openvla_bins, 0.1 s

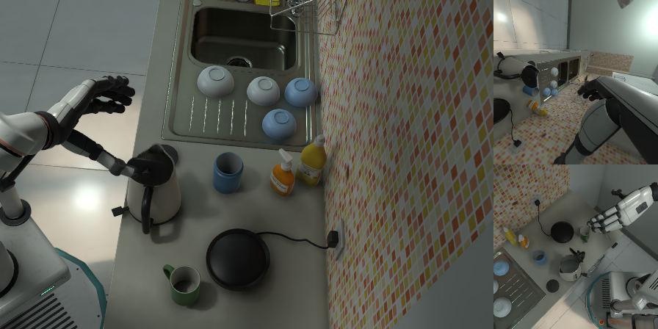R -238 -54 1209, 75 27 60, -24 -74 63, 136, tips 21 -26 169, 30 159 171, 6 159 172, -18 160 166, -40 157 139. Camera 1599, 10 -55 -83

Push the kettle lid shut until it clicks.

127 133 135 128 128 128 255 128 128 128 128 128 128 128 128 128 128 128 128 128 128 128
